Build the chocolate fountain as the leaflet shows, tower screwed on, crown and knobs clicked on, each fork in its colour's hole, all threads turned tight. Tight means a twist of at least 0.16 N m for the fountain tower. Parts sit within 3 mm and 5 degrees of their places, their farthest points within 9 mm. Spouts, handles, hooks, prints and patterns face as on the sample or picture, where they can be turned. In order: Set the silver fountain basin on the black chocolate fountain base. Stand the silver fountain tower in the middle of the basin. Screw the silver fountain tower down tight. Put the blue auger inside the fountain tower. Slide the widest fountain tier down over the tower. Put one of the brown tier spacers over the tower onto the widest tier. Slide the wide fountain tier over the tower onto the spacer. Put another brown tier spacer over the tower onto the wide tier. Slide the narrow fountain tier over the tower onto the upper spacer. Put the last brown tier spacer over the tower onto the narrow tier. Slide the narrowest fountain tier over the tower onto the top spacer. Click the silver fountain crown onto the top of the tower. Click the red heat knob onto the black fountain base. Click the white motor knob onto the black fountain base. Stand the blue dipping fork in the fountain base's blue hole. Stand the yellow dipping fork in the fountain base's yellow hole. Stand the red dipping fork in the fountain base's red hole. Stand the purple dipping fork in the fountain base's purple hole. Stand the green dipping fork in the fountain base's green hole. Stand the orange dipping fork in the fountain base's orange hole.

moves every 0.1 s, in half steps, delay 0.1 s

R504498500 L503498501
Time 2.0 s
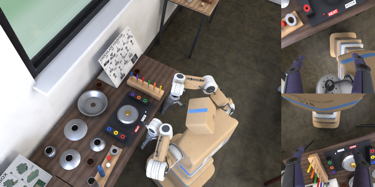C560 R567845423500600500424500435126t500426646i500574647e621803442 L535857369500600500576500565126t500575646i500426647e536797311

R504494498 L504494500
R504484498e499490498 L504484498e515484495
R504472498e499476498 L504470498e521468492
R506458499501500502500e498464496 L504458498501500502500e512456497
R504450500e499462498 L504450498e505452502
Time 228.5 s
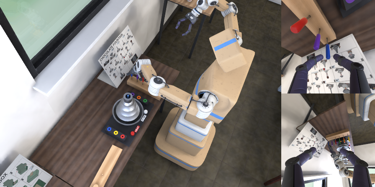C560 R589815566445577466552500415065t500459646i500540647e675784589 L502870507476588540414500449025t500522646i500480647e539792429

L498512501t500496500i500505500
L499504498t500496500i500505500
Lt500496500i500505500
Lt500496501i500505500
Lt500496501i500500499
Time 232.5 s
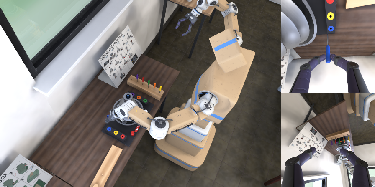C560 R589814566445577467552500415065t500459646i500540647e675784589 L466852406460588524449500414009t500513646i500488647e539780359

L498526481500496500500
L501508493
hold
hold
hold
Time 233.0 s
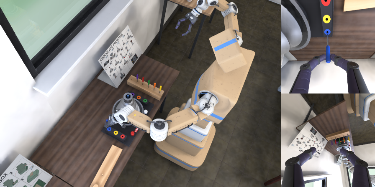C560 R589814566445577467552500415065t500459646i500540647e675784589 L464859401459588523452500412009t500513646i500488647e539784358

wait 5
L504496503
hold
hold
hold
L504500500
L508504498499500498500
L507504497
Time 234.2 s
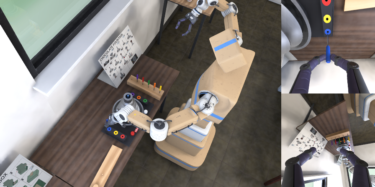C560 R589814566445577467552500415065t500459646i500540647e675784589 L464859402459588523452500413009t500513646i500488647e539784358

L504502498
L502504499
L503508501
hold
hold
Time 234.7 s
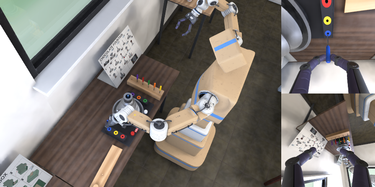C560 R589814566445577467552500415065t500459646i500540647e675784589 L465861402460589522452500413009t500513646i500488647e538784358

hold
L502504499
L504510498
L504520498
L503526496
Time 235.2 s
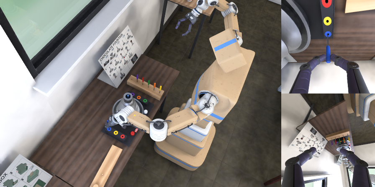C560 R589814566445577467552500415065t500459646i500540647e675784589 L465863402460589522452500413009t500513646i500488647e538785358

L501528497
L502528499
L502520499
L504514498
L502506499
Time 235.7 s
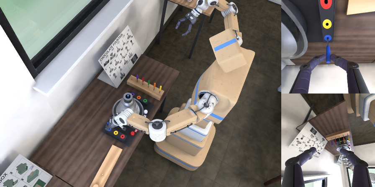C560 R589814566445577467552500415065t500459646i500540647e675784589 L465870401460589522452500413009t500513646i500488647e538788359

L504504498
hold
hold
hold
L503494501
L503488501
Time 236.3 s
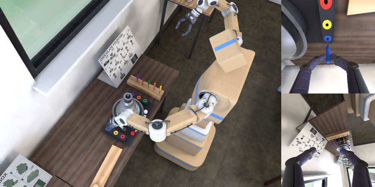C560 R589814566445577467552500415065t500459646i500540647e675784589 L465871401460589522452500413008t500513646i500488647e538789359

L500490500
L500494500499500498500
L501498502
L501500502
L503504501
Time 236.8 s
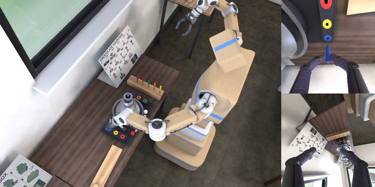C560 R589814566445577467552500415065t500459646i500540647e675784589 L465871401461589522452500413009t500513646i500488647e537789360

L502504499
L502502499
Lt500497499i500508497
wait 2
L504500498t500502500i500497500
hold
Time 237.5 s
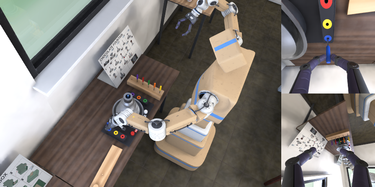C560 R589814566445577467552500415065t500459646i500540647e675784589 L464872402460589522452500413009t500513646i500488647e537789360

hold
Lt500502500i500497500
Lt500502500
Lt500503500
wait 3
Lt500502500i500496500
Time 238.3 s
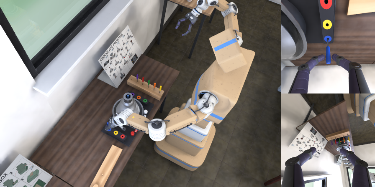C560 R589814566445577467552500415065t500459646i500540647e675784589 L465872401461589522452500413018t500518646i500484647e537789360

hold
Li500497500
hold
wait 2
L505484497t500508500i500492500
L510466497
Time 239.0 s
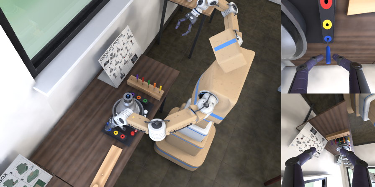C560 R589814566445577467552500415065t500459646i500540647e675784589 L465872401461589522452500413024t500520646i500480647e537789360

L518440496498502501500i500494500
L530420497497506499500e515458480
L546412504496508497500e516458479
L564410514496510495500e517460481
L575416522495512494500
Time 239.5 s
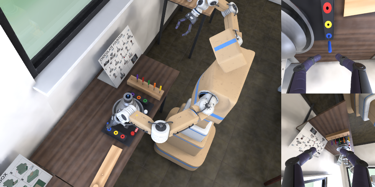C560 R589814565445577467552500415065t500459646i500540647e675784589 L469859401461589522449499414039t500528646i500473647e541782355

L579420526495512494500
L579426531497512493500
L584430533497512493500e510458502
L590450539494512492500e509448509
L598474546494512492500e508450512
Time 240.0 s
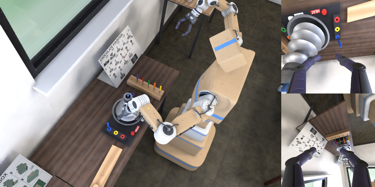C560 R589814566445577466552500415065t500459646i500540647e675784589 L488839407467592522441498419039t500528646i500473647e545774350

L599502548494512492500e498468519
L598520551495512494500e491480522
L596530556497514493500e482484537
L594534561497514493500e477482549
L589536566496512491500e469480566
